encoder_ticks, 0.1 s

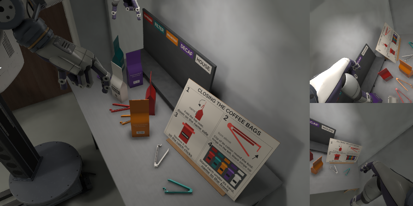R joints 109 57 -68 94 81 -97 34, 557 -319 517, 0 0 -100, 100 2 0, 86, tips 15 -5 125, 23 95 126, 6 98 125, -10 40 67, -21 39 60. L joints 104 34 -69 91 71 -98 52, 601 143 484, 0 0 -100, -100 0 0, 59, tips 15 5 125, 15 -95 126, 6 -44 74, -10 -40 66, -22 -39 59. Torso joints 726. Base. Camera 745 -743 891, -2 71 -71, 100 4 1
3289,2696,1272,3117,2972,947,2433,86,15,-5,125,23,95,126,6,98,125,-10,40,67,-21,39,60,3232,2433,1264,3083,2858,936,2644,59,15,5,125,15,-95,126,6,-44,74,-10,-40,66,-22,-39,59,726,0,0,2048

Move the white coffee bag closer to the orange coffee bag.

3258,2677,1276,3172,2976,972,2468,68,15,6,124,23,85,126,6,87,125,-10,40,66,-21,39,60,3232,2433,1264,3083,2857,936,2644,45,15,-7,124,15,-85,125,6,-44,74,-10,-40,67,-21,-39,60,726,0,0,2048
